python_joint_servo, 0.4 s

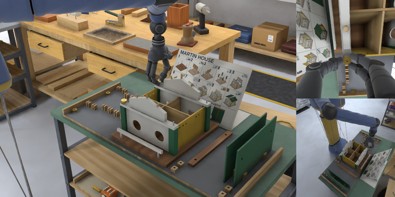R joints 90 29 -113 84 -68 3 -32, 847 -179 197, -1 0 -100, -100 4 1, 14, tips 0 -18 175, 15 19 177, -15 18 178. Torso joints 886. Base. Camera -241 -1312 968, 58 65 -49, 73 -68 -3
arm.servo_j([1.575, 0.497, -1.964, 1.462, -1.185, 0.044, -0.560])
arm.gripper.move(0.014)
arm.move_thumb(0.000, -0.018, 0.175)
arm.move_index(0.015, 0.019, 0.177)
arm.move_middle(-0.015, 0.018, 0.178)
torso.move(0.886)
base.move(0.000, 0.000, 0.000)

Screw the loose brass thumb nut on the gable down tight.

arm.servo_j([1.511, 0.523, -1.852, 1.451, -1.258, -0.012, 0.190])
arm.gripper.move(0.000)
arm.move_thumb(0.000, -0.018, 0.174)
arm.move_index(0.015, 0.020, 0.177)
arm.move_middle(-0.015, 0.019, 0.178)
torso.move(0.887)
